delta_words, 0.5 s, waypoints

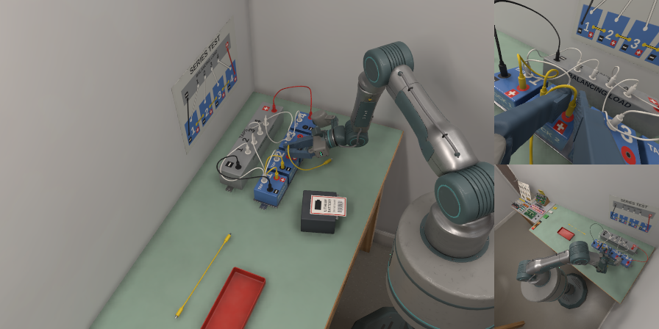R 49 1350 1260, -93 35 10, 10 -1 99, 10. Camera 1447, -5 75 66, 100 7 0

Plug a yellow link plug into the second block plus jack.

R right 1 down 14 near 1 tipaway 0 close 10
